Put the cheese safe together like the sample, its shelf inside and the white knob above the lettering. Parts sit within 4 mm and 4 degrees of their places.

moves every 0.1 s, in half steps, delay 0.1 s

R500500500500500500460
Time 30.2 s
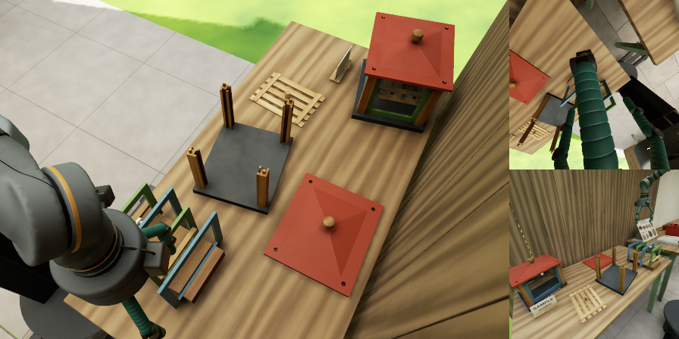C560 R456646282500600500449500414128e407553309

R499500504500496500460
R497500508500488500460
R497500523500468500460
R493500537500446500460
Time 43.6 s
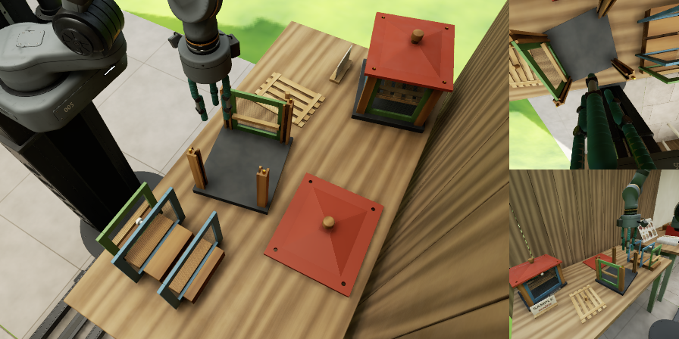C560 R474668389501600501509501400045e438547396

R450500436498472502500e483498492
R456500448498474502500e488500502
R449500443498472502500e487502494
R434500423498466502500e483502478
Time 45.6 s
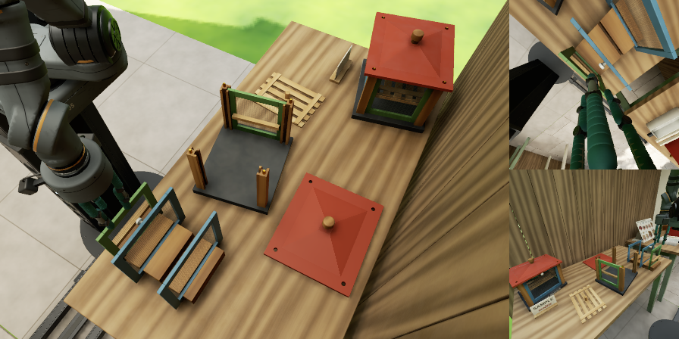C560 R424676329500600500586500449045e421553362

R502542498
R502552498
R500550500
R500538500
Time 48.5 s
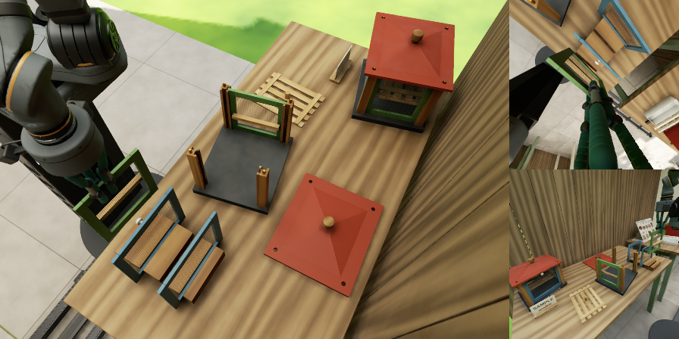C560 R430650332500600500578500437013e420545385

R574420552504556497500
R581428555504560497500
R590450562504566497500
R599474569503572495500
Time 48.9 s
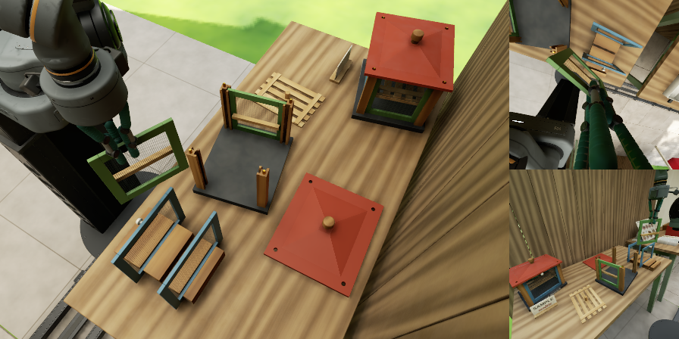C560 R446633343501600500545500411013e421545396

R603492572501576496500
R601500570501576496500
R592514564501570494500
R580528553501558494500
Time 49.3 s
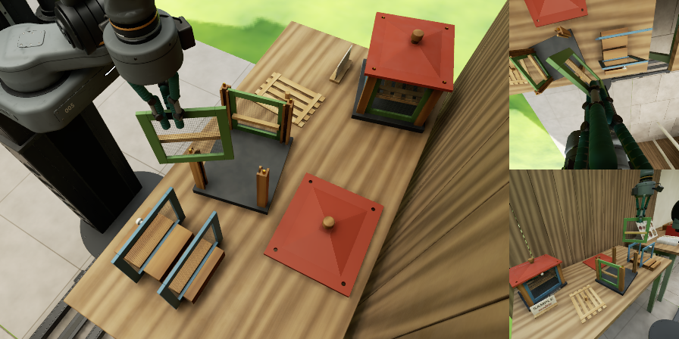C560 R467632358503600499492500400013e425546400

R553534535499538496500
R527532516499518496500
R507520505
R500506500500502498500
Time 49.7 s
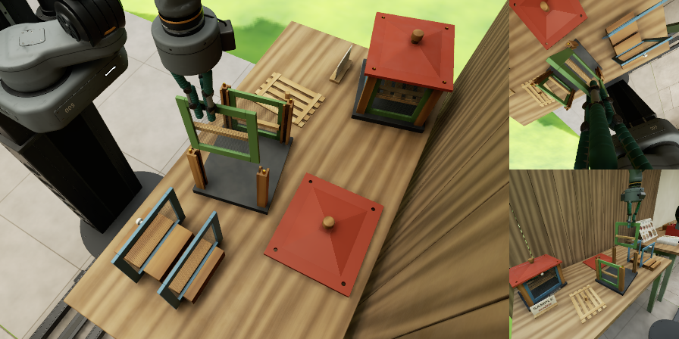C560 R477638364505600498468500405013e429547401

hold
hold
R502512500
R502524498
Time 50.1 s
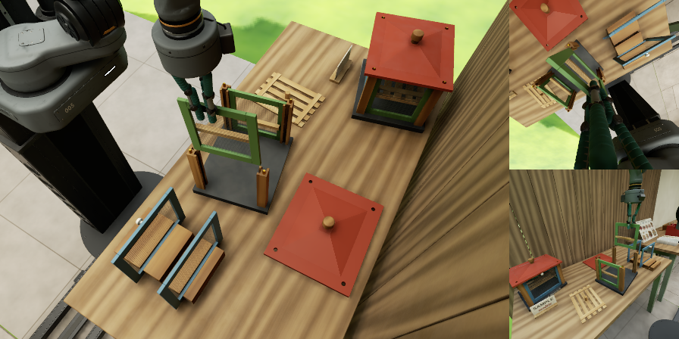C560 R477639365506600498467500405013e429547401

R500524500
R500518500
R496512501
R492508501500500502500
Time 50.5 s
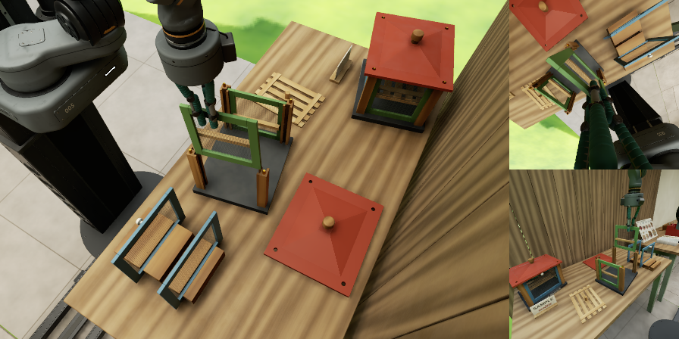C560 R477644364506600498468500405013e430547400

R496510501
R502516500501500504500
R506528499503500506500
R510542497503500508500
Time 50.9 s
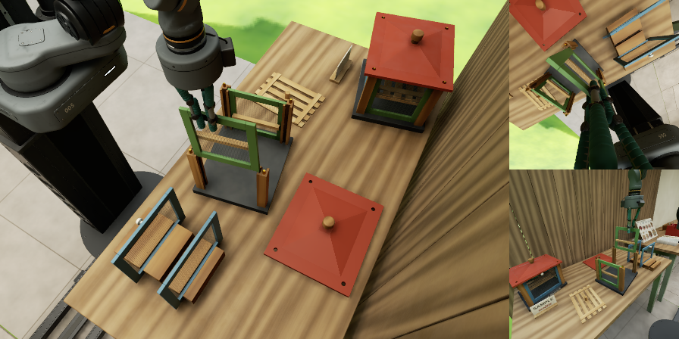C560 R477647364504600498468500405013e433548399

R508560497503500508500e543522478
R506574497
R502588500
R502596500
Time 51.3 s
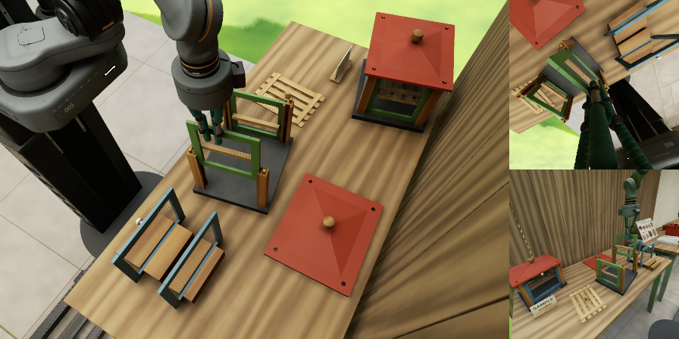C560 R478661364500600500468500405013e442553393

R500594498
R500586498
R500568500
R498548500
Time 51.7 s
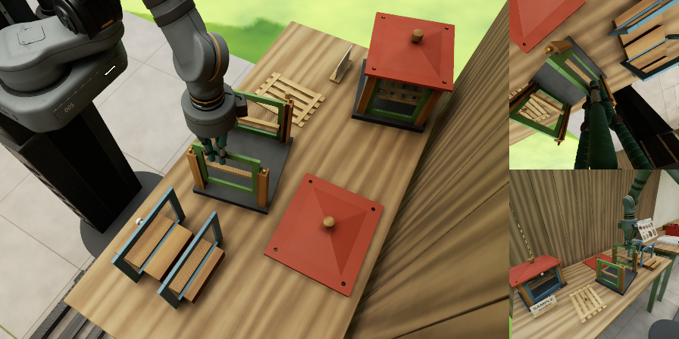C560 R478681364500600500468500405013e450561386

R498530500
R500518500
hold
hold
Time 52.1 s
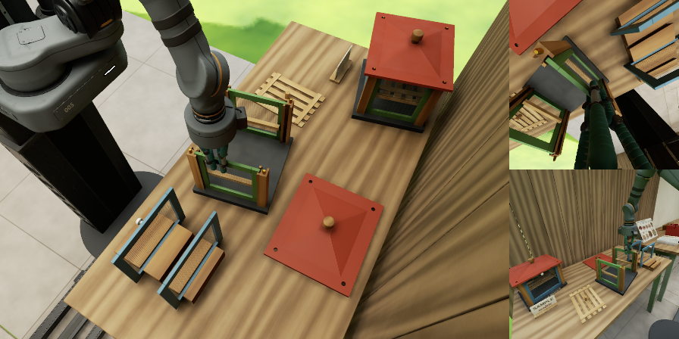C560 R478687364500600500468500405013e452564385

hold
R500500500500500500531
R500498500
hold
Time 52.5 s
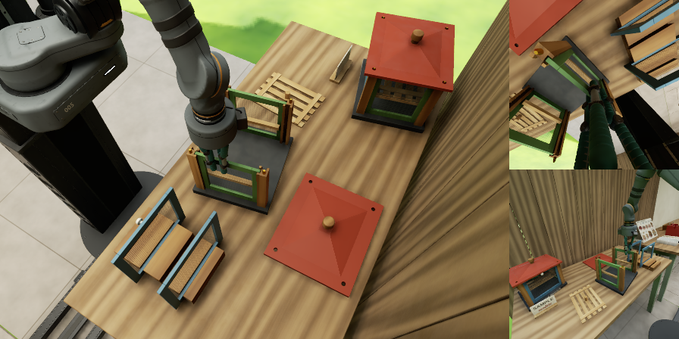C560 R478687364500600500468500405020e452564385

R500496500
R500486500
R500470500
R500440500
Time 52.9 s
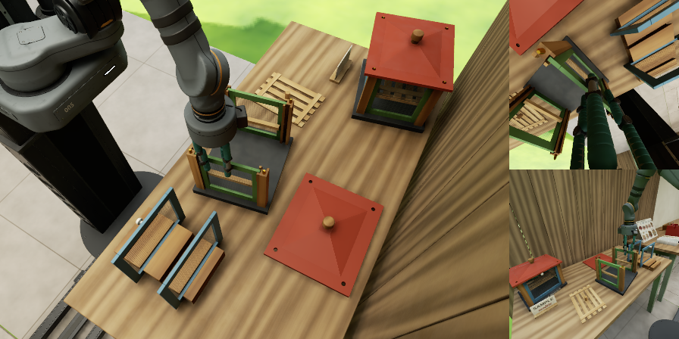C560 R478683364500600500468500405045e451562386

R497420496500498502500
R495430479500486500500
R490456457500470500500
R483482424500450502500
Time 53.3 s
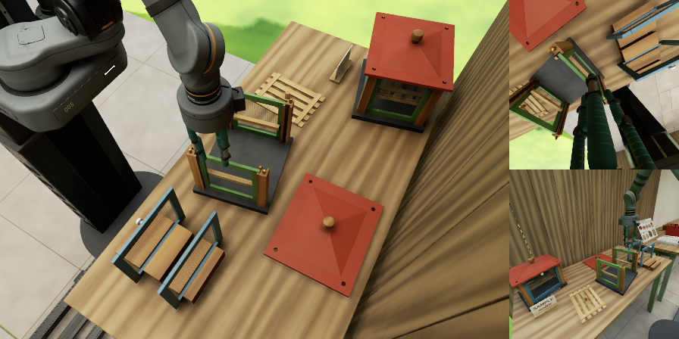C560 R477669359500600500478500402045e444555388

R475496395500432502500
R471500381502422500500e495514420
R468500379502418500500
R468500379500416500500
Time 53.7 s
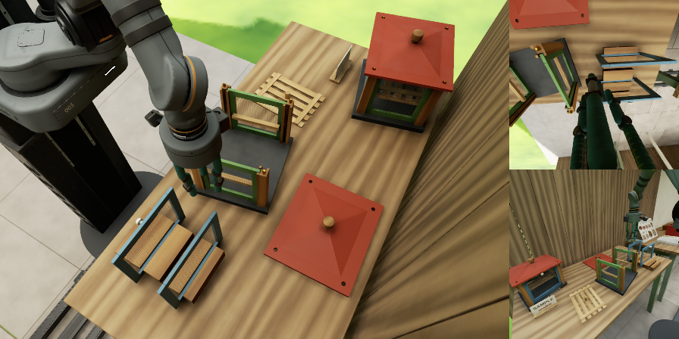C560 R471669335500600501532501405045e443558371

R471502381498418498500
R471514385498422498500
R473528397498428500500
R481534426498448500500
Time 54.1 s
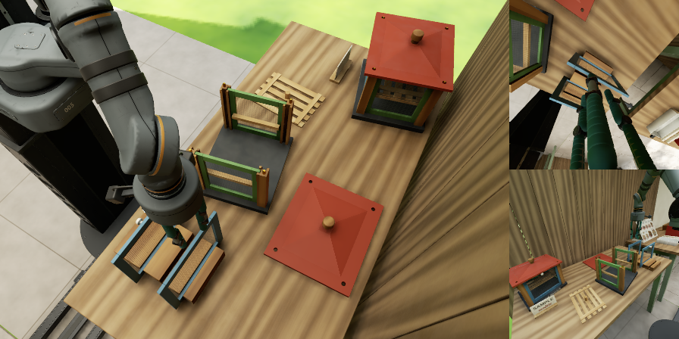C560 R465672311499600501579501438045e442562352

R492534459498472498500
R498520486498488498500
R500506498
hold
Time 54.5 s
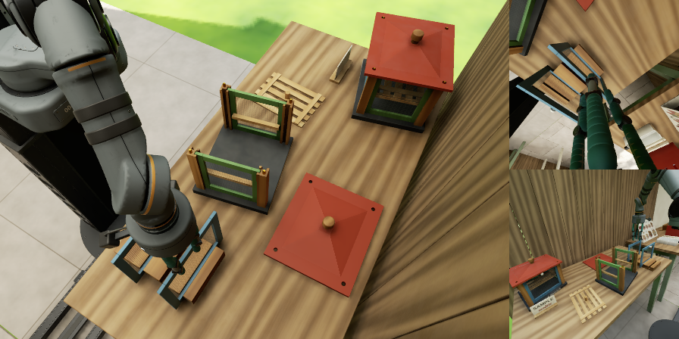C560 R464676306500600500586500450045e442565346

hold
R500512502
R501524504
R500540502
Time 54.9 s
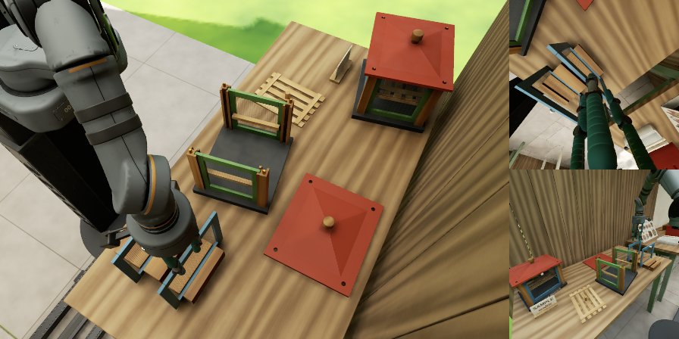C560 R463679306500600500586500449045e442567346

R500552500
R500550500
R500536500
R500518500
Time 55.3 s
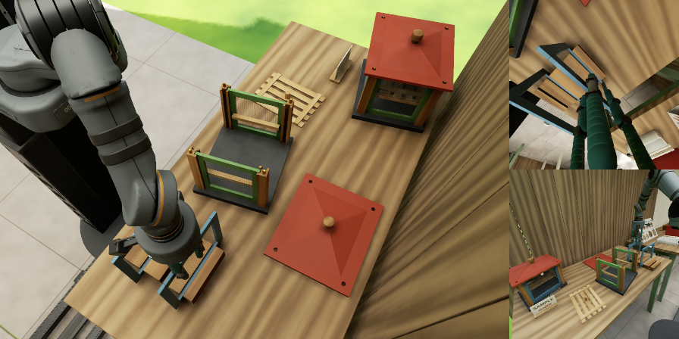C560 R464689306500600500586500449045e444572342

hold
hold
hold
R500500500500500500460
R500500500500500500460
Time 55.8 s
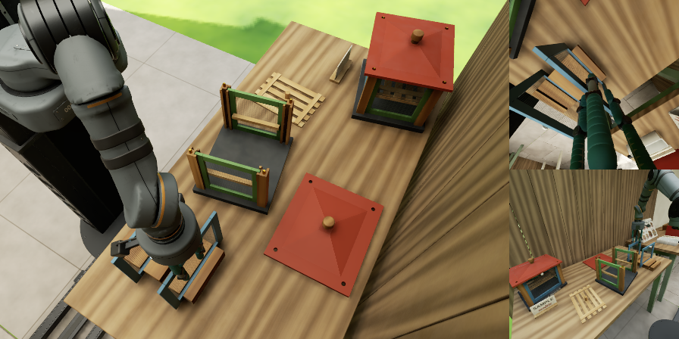C560 R463689306500600500586500449044e444572342

R500500500500500500460
R500500500500500500461
hold
hold
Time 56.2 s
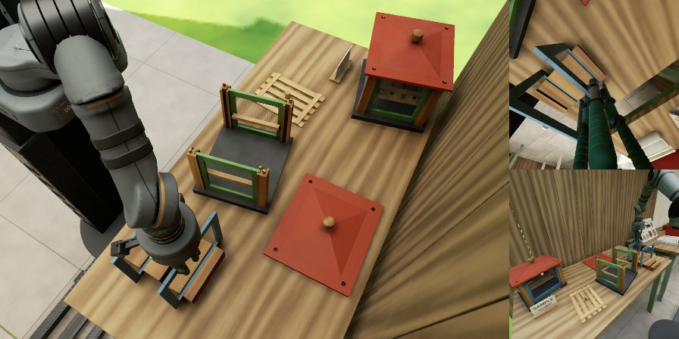C560 R463689306500600500586500449015e444572342

hold
hold
hold
hold
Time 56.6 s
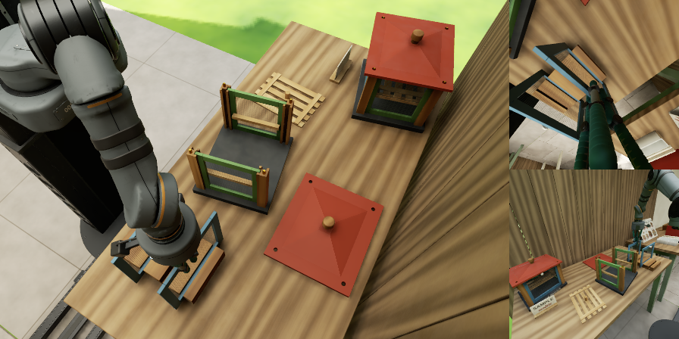C560 R463689306500600500586500449014e444572342

R500492500
R500482500
R500454500
R500418502
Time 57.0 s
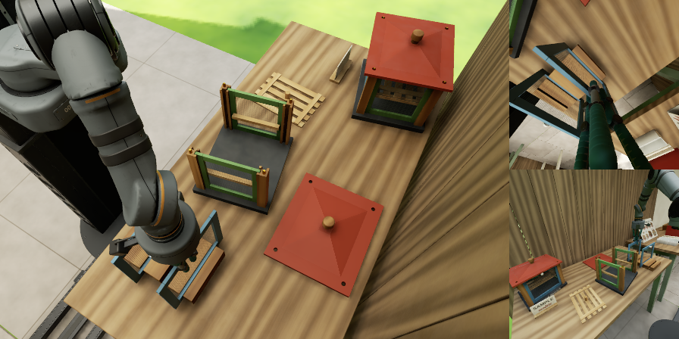C560 R463685306500600500586500449013e443569343

R501388504
R501376508
R502380526502498500500
R505388552502496500500
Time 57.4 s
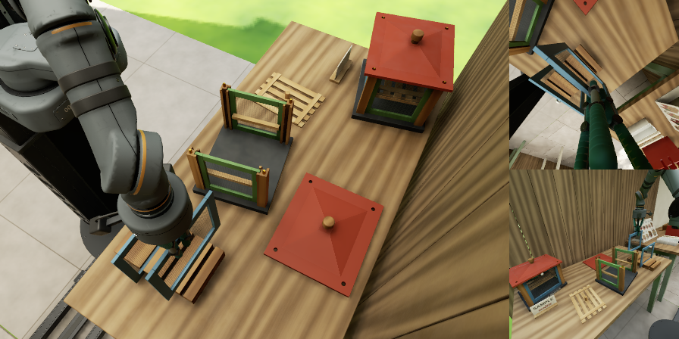C560 R464660308500600499586499450013e438557354

R507398574502496500500e480460584
R507406588502494502500
R508418600504492501500
R509436608504492501500
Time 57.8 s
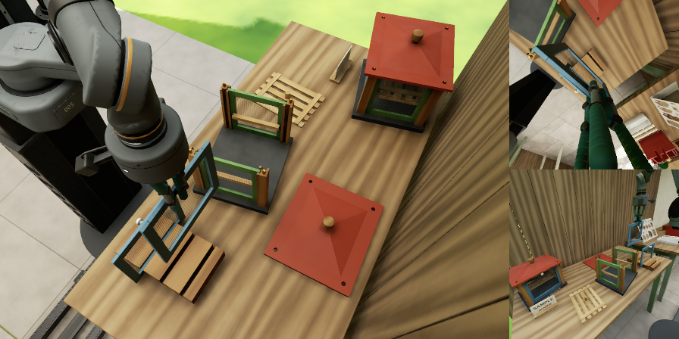C560 R465639326501600500589499453013e433549373

R511458618504492501500
R512480628504492501500
R511496632504490499500
R511500632504490499500
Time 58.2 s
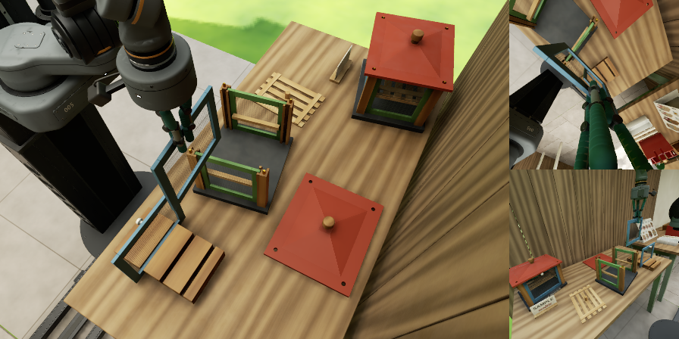C560 R468634352501600501591499459013e427545392

R511500630504490501500
R511500630504492501500
R509504620504492499500
R509508604504492499500e483500549
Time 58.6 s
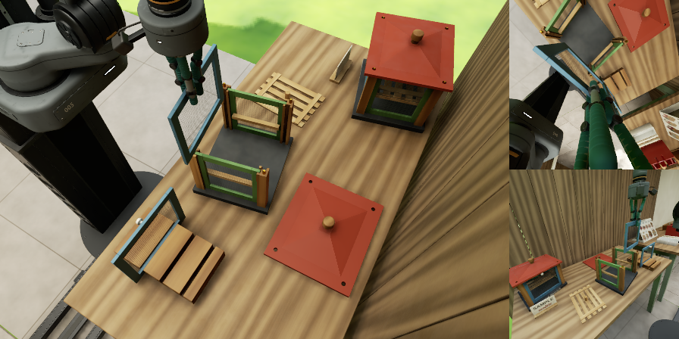C560 R470634379501600503594500465013e420544407

R507516574502494500500
R504526540
R502524514
R500512500
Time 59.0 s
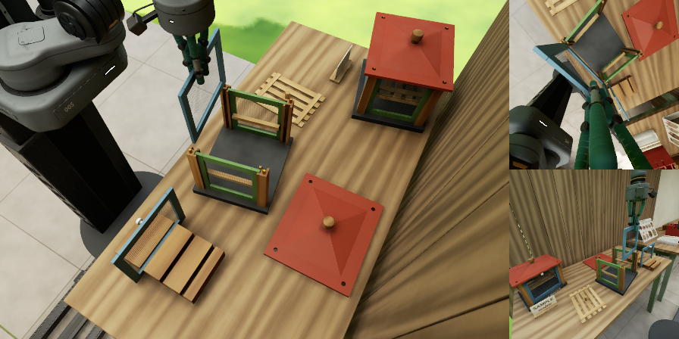C560 R471638390501600503595500468013e420544411

R500502498502500500500
hold
hold
R498504500
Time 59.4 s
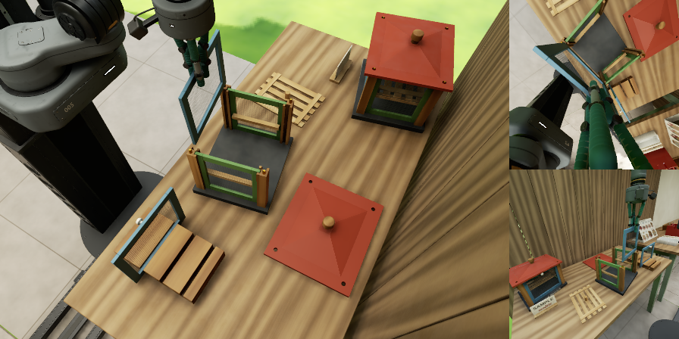C560 R471639390501600504595500468013e420544411

R494510503
R494514503
R498514500
R500516500
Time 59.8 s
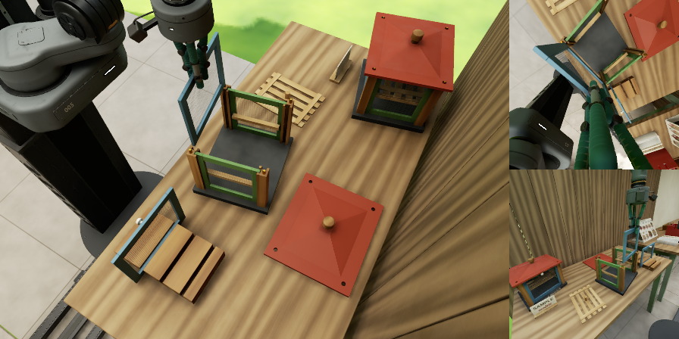C560 R470641390501600504595500468013e420544411

R500516498
R499512496
R499506492
R497510496
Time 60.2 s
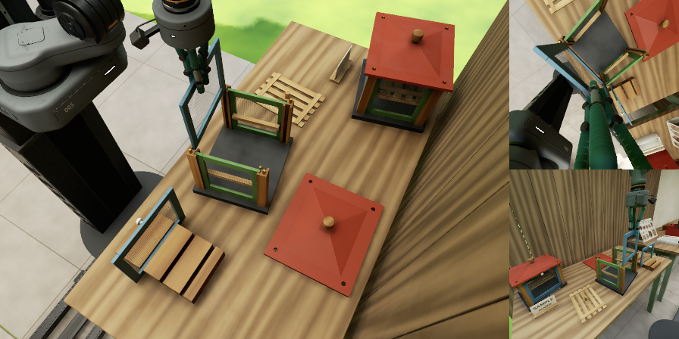C560 R470644389501600504595500468013e422545410

R498518502498500500500
R501530506494500501500
R503542508494500503500
R503558508494500503500
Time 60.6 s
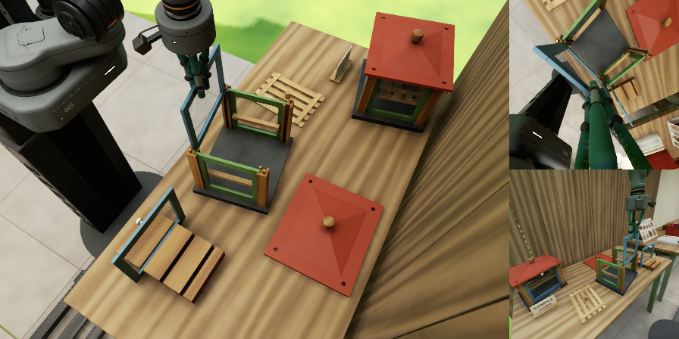C560 R470650390500600501595501468013e425545410

R503574506
R500588502
R500594500
R500592500
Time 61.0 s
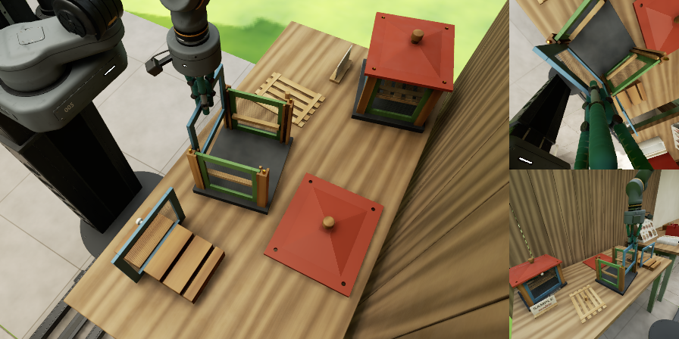C560 R470669391499600500595501468013e437549405

R500586500e562540481
R498568500e547540487
R498548500
R500530498
